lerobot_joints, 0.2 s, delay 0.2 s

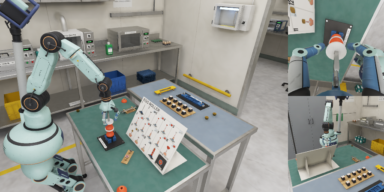R joints 34 13 120 7 40 159, 326 -225 173, 1 -1 -100, -95 31 -1, 66, tips 0 -41 147, 35 21 147, -35 21 147. Torso joints 262. Base. Camera -50 -1179 902, 49 72 -48, 83 -56 1
{"j1.pos": 33.7, "j2.pos": 13.1, "j3.pos": 119.6, "j4.pos": 7.3, "j5.pos": 39.6, "j6.pos": 159.0, "grip.pos": 46, "thumb_x.pos": 0.0, "thumb_y.pos": -41.1, "thumb_z.pos": 146.6, "index_x.pos": 35.5, "index_y.pos": 20.5, "index_z.pos": 147.0, "middle_x.pos": -35.3, "middle_y.pos": 20.7, "middle_z.pos": 146.8, "t1.pos": 262.1, "forward.pos": 0.0, "left.pos": 0.0, "turn_left.pos": 0.0}

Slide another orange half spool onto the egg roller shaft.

{"j1.pos": 33.8, "j2.pos": 12.1, "j3.pos": 119.2, "j4.pos": 7.2, "j5.pos": 41.0, "j6.pos": 159.1, "grip.pos": 48, "thumb_x.pos": 0.0, "thumb_y.pos": -40.9, "thumb_z.pos": 146.7, "index_x.pos": 36.4, "index_y.pos": 21.1, "index_z.pos": 147.0, "middle_x.pos": -36.5, "middle_y.pos": 21.2, "middle_z.pos": 146.8, "t1.pos": 262.1, "forward.pos": 0.0, "left.pos": 0.0, "turn_left.pos": 0.0}
